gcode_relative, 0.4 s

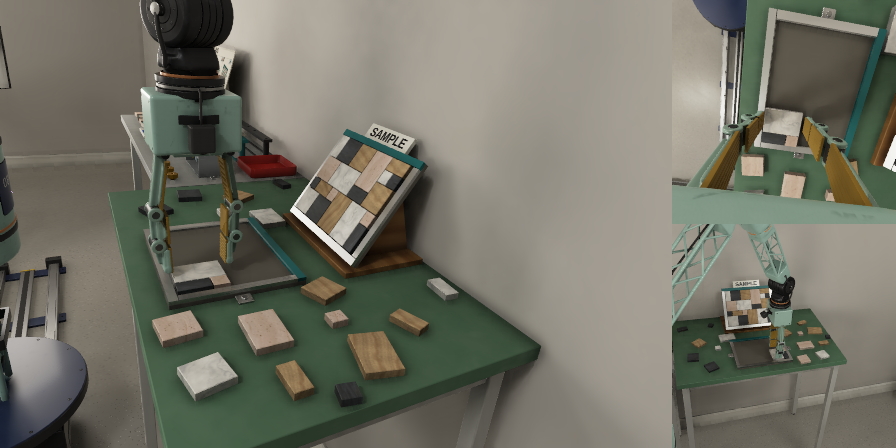R 447 -624 52, 0 0 -100, 100 2 0, 78. Base. Camera 309 -1283 384, 46 80 -38, 88 -47 8

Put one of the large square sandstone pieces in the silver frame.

G91 G1 X34.6 Y67.4 Z7.9 A0.1 B0.1 C6.0 S60.5
